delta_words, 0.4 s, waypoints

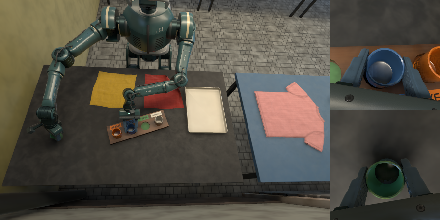R -532 961 254, -21 94 -27, -80 -1 60, 48. L -119 949 296, 5 67 -74, -100 -1 -7, 48. Base. Camera 1796, 7 91 41, 100 -8 0

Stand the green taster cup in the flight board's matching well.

R right 0 close 3 L right 0 open 16 B500500500
